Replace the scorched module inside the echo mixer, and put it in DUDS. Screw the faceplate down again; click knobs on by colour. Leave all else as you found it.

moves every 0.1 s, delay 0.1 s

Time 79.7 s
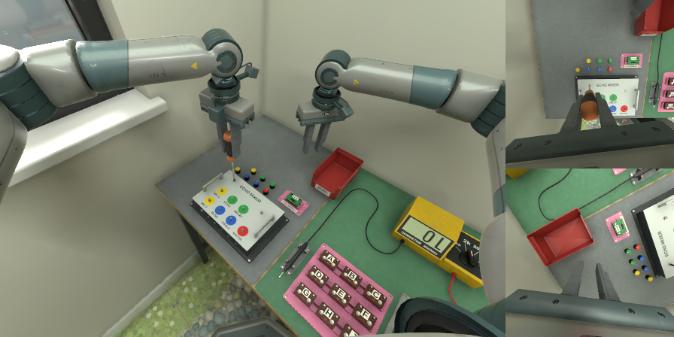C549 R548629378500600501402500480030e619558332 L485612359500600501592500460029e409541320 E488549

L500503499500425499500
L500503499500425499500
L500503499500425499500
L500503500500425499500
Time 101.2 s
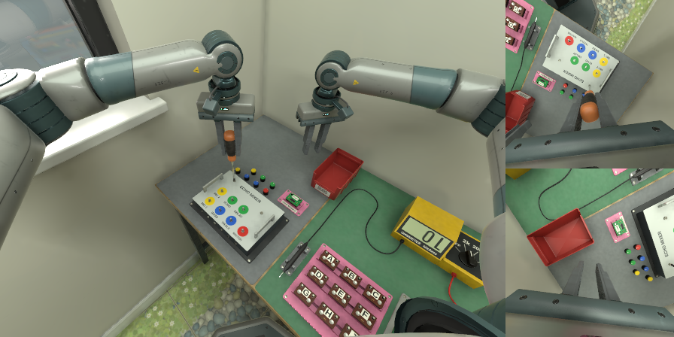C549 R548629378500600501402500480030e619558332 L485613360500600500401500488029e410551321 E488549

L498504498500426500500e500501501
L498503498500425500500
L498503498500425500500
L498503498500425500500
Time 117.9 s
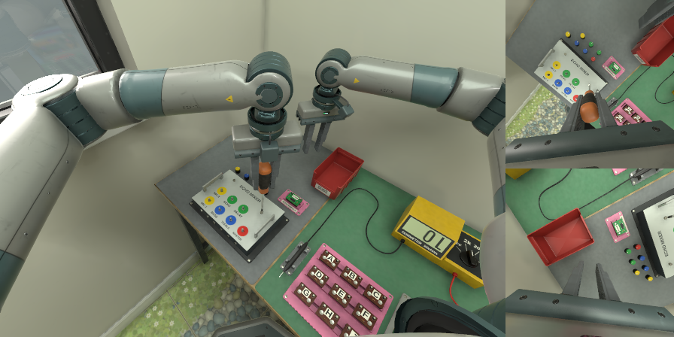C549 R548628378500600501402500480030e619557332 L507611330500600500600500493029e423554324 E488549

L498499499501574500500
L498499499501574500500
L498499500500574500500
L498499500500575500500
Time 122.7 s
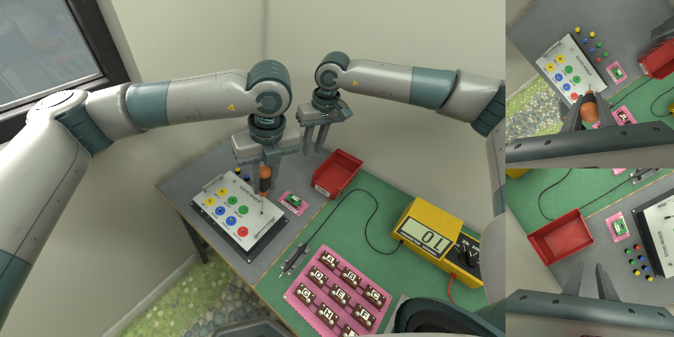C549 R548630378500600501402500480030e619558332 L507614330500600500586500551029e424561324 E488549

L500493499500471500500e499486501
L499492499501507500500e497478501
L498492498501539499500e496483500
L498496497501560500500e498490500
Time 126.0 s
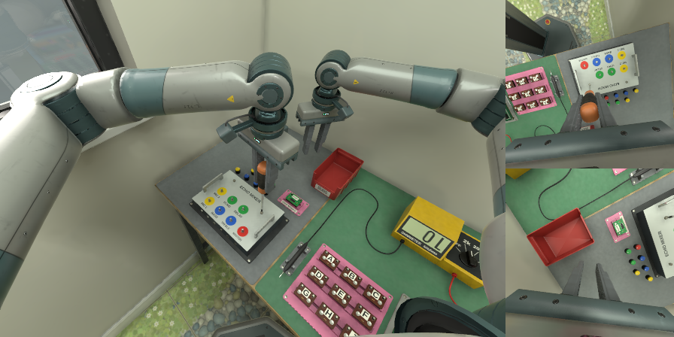C549 R548629378500600501402500480030e619558332 L507612331500600500435500576029e423554324 E488549

L498505500499455500500
L498504499500437500500
L497504499500429500500
L497503499500426500500
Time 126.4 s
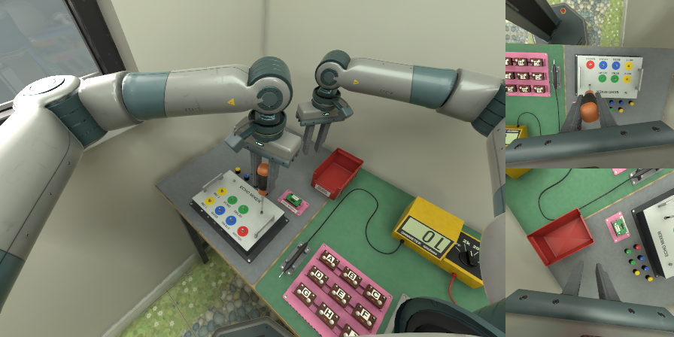C549 R548629378500600501402500480030e619558332 L507613331500600500407500537029e423555324 E488549

L497503499499425500500
L497503498499425500500
L497503498499425500500
L498503497500425500500
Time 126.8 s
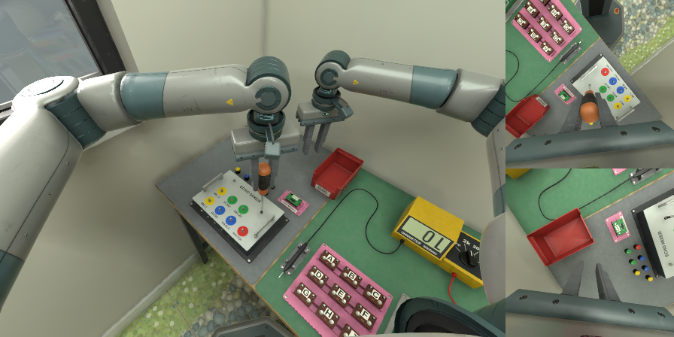C549 R548629378500600501402500480030e619558332 L506613331500600500410500457029e422555324 E488549

L498503497500425500500
L498503497500425500500
L499503497499425500500e501509500
L499503497499425500500
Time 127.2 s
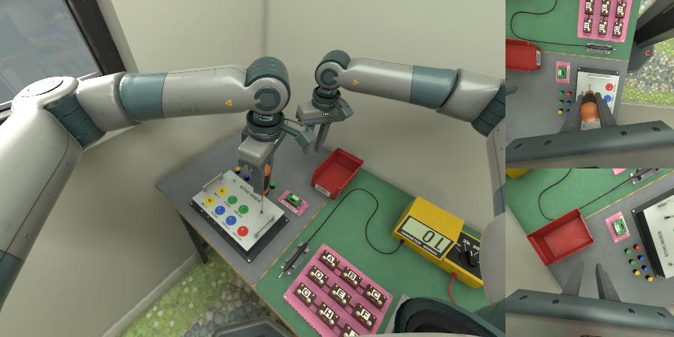C549 R548629378500600501402500480030e619558332 L506613331500600500471500404029e422555324 E488549

L499503496499425500500
L500503496500425500500
L500503496500425500500
L501503497500425500500
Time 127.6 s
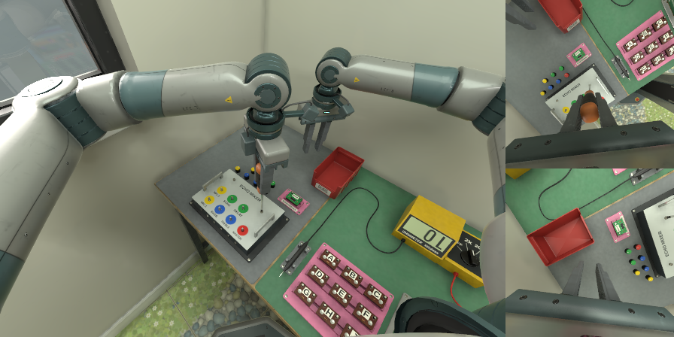C549 R548627378500600501402500480030e619557332 L506612330500600500552500414029e423555324 E488549

L501503497500425500500e501509499
L501503498499425500500
L501503498500425499500
L501503499500425499500
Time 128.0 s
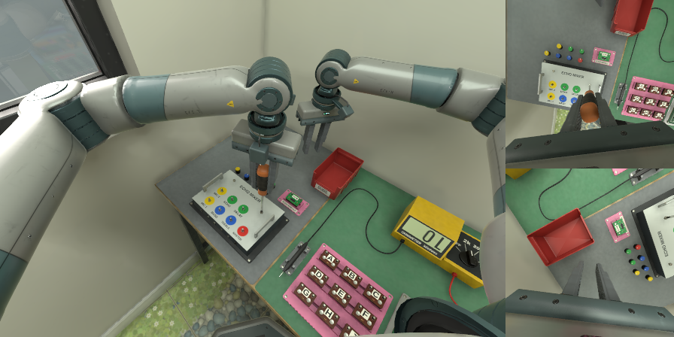C549 R548629378500600501402500480030e619558332 L507614330499600500598501481029e423559324 E488549

L501503499500425499500
L501502500500427500500
L501498499500446500500e499500500
L500494499500471500500e500486501
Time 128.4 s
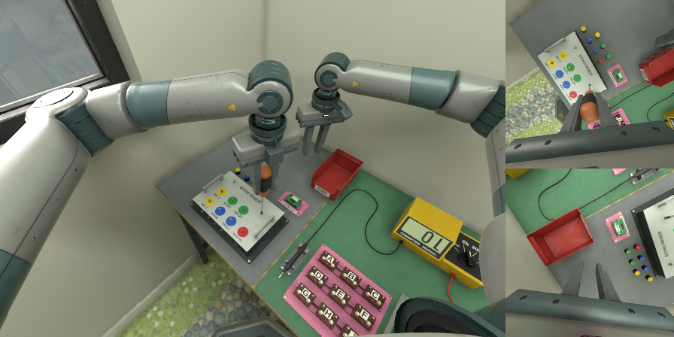C549 R548630378500600501402500480030e619558332 L507614330500600500581500558029e424560324 E488549

L499492498500508499500e497479501
L498492498500539499500e496482500
L498495498500560499500
L497497498500569500500
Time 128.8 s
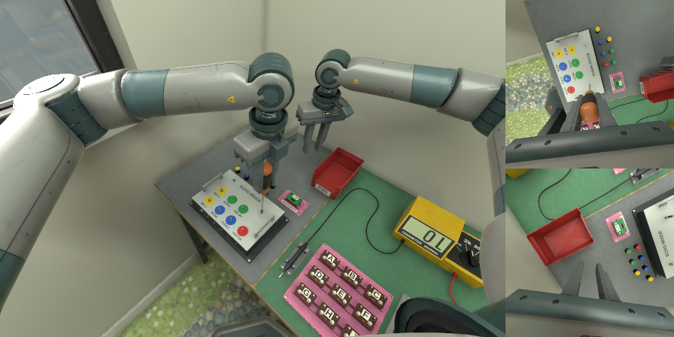C549 R548628378500600501402500480030e619557332 L507611330500600500586500550029e423552324 E488549

L497500498500572500500
L498500499500574500500
L498499499500574499500
L498499499500574499500
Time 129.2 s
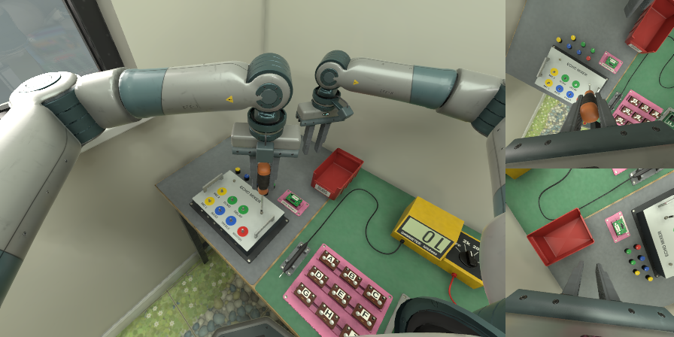C549 R548629378500600501402500480030e619558332 L506612330500600499596500473029e423553324 E488549

L498498499501574499500
L498499500501574500500
L498499501501575500500
L498499501500575500500
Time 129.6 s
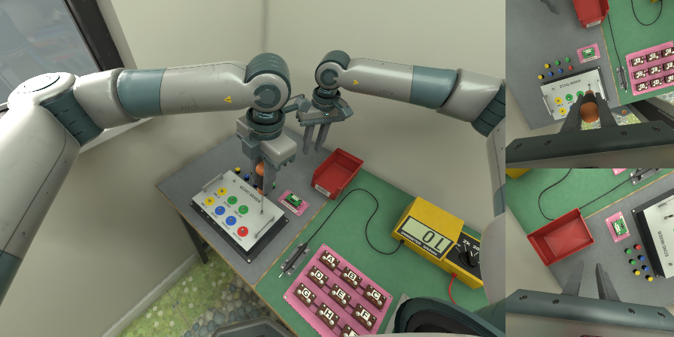C549 R548629378500600501402500480030e619558332 L506612330500600500545500411029e422553324 E488549

L499499501500575500500
L499499500500574500500
L500499500500574500500
L500499500500574500500
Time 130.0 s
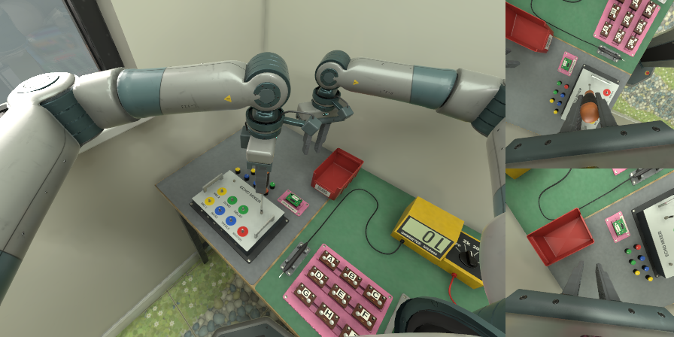C549 R548629378500600501402500480030e619558332 L506612331500600500463500407029e422553324 E488549

L501499500500574500500
L501499500500574500500
L501499500500575500500
L501499499500575500500
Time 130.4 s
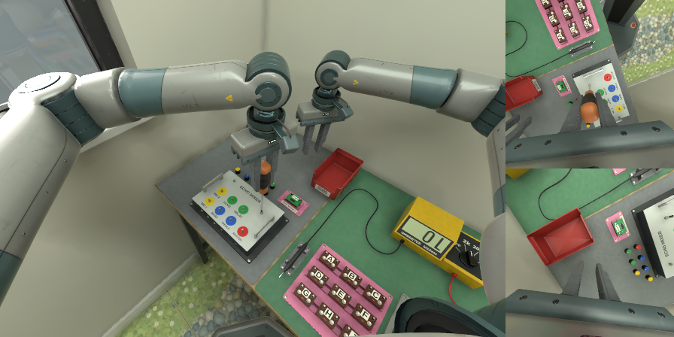C549 R548629378500600501402500480030e619558332 L506612331500600500407500464029e423553324 E488549

L501499499500575500500
L501498498500574500500
L501498498500573499500
L501499498500555499500
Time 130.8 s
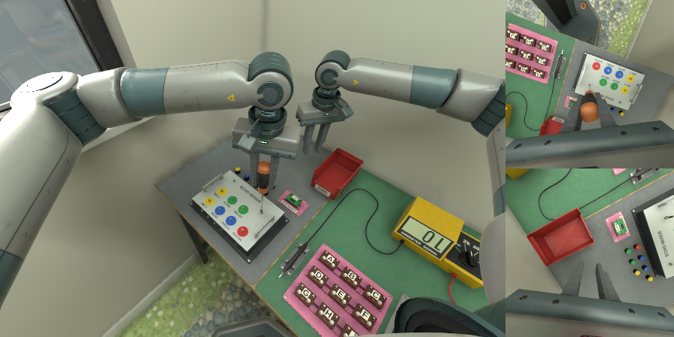C549 R548629378500600501402500480030e619558332 L507612331500600500411500545029e423553324 E488549

L500499498500533500500
L499499498501514500500
hold
hold
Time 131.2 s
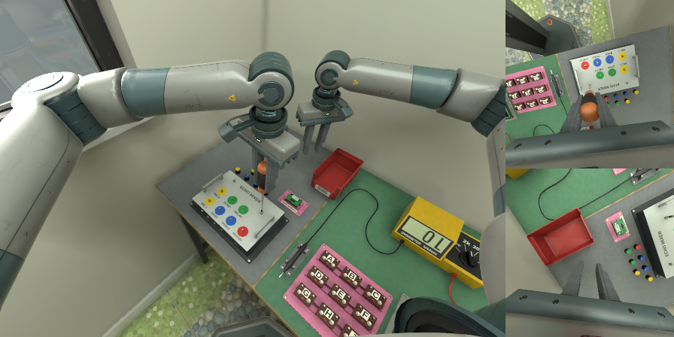C549 R548629378500600501402500480030e619558332 L507612331500600500435500576029e423553324 E488549

L499499499
L499501499
L500506499
L500510499500491500500
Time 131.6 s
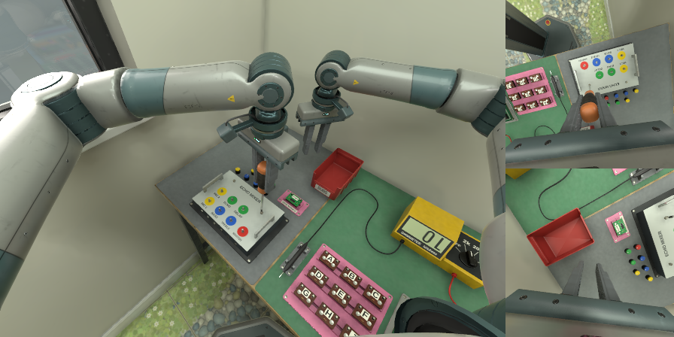C549 R548629378500600501402500480030e619558332 L507612331500600500435500576029e423554324 E488549

L499508499500470500500
L498504500500449500500
L498504500500434499500
L497504500500428499500
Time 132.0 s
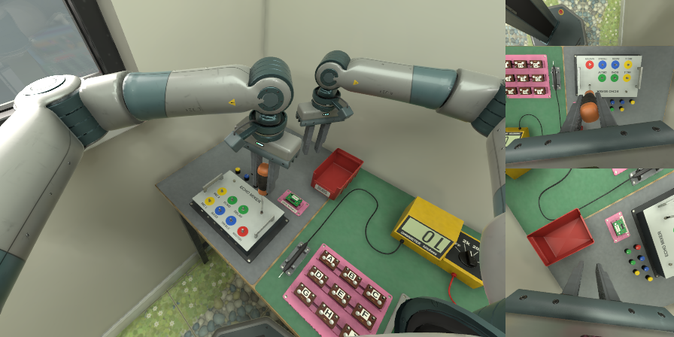C549 R548629378500600501402500480030e619558332 L507614331500600500409500541029e423555324 E488549

L497504499500426500500
L497504499500425500500
L497504498500425500500
L497504498500425500500
